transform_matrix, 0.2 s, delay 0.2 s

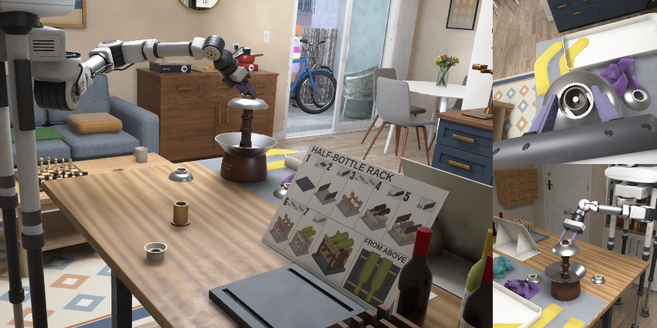R 904 -13 314, 71 0 -71, 1 -100 0, 55. Base. Camera -160 -1459 598, 57 77 -29, 81 -58 7
matrix: 0.708 0.006 0.706 0.904 0.007 -1.000 0.001 -0.013 0.706 0.004 -0.708 0.314; gripper: 0.055
base: 0.000 0.000 0.000

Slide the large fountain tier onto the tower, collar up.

matrix: 0.710 0.004 0.704 0.904 0.005 -1.000 0.001 -0.013 0.704 0.002 -0.710 0.260; gripper: 0.043
